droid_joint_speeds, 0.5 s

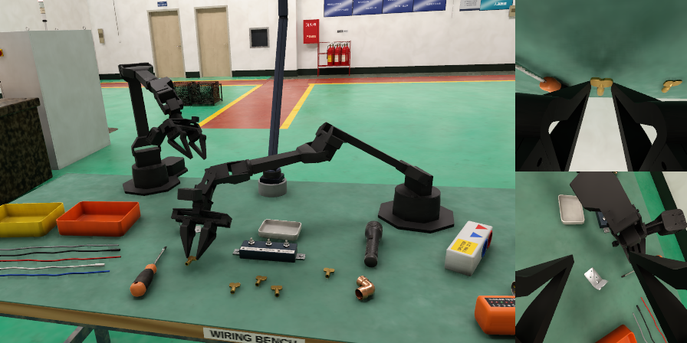R joints 53 -9 110 11 39 133, 306 -108 1069, 29 58 -76, 95 -5 32, 66. L joints 59 59 39 -43 65 74, 506 -20 889, 69 4 -72, -5 100 1, 24. Camera 1225 464 1391, -87 -37 -33, -37 93 -5

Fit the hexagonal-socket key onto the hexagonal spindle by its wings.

[0.00, 0.00, 0.00, 0.00, 0.00, 0.00, 0.00, -0.21, -0.22, 0.09, 0.74, 0.54, -0.30, 0.79]
